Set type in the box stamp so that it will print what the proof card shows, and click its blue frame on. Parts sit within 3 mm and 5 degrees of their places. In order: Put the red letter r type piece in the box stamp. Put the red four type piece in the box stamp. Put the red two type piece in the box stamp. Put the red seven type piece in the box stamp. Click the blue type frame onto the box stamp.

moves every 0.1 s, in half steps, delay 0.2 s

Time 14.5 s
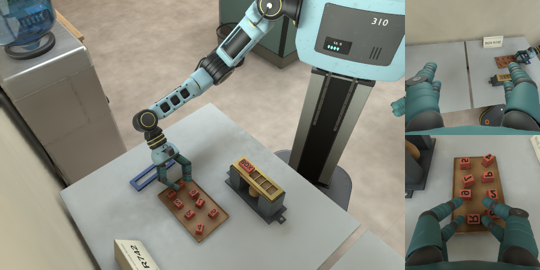C549 R467713382544571445422500438030t519477631i519524631m481524631r481477631e501663462 L589606335431561460449499586112t519566631i519434631m481434631r481566631e688618355

R500498502
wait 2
Rm500497501r500505500
hold
Rm500497501r500505500
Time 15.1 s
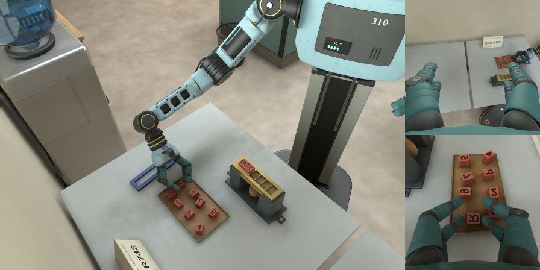C549 R467714382544571445422500438030t519477631i519524631m481523631r481478631e501663462 L589606335431561460449499586112t519566631i519434631m481434631r481566631e688618355

Rm500496500r500504500
Rm500495500
Rm500495499r500504499
Rm500494499r500506498
Rm500493499r500508498
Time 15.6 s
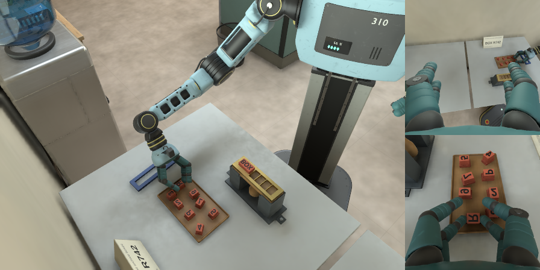C549 R467714382544571445422500438030t519477631i519524631m481520632r481482632e501663462 L589606335431561460449499586112t519566631i519434631m481434631r481566631e688618355

Rm500493498
Rm500492498r500508498
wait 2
R502484500
R502464500
R508436500
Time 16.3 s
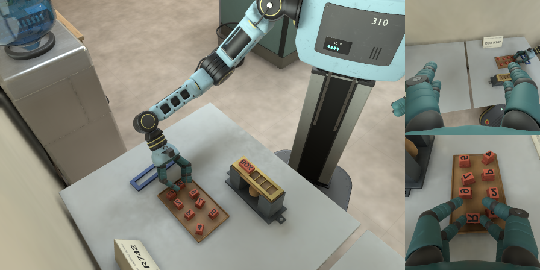C549 R467714382544571445422500438030t519477631i519524631m481519632r481483632e501663462 L589606335431561460449499586112t519566631i519434631m481434631r481566631e688618355

R518414500
R548400497
R580394492
R610400489
